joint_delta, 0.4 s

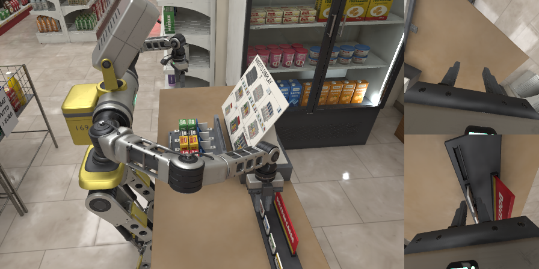R joints 96 43 -109 76 -92 83 -56, 528 -325 46, 0 -21 -98, 100 -1 0, 23. L joints 101 99 -87 127 -83 102 -130, 278 403 151, 0 0 -100, -37 93 0, 53. Torso joints 408. Base. Camera 276 -941 844, 7 79 -61, 100 -9 -1

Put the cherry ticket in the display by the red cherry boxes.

R496499500498498496500477 L500499500500500500500500 B500500500
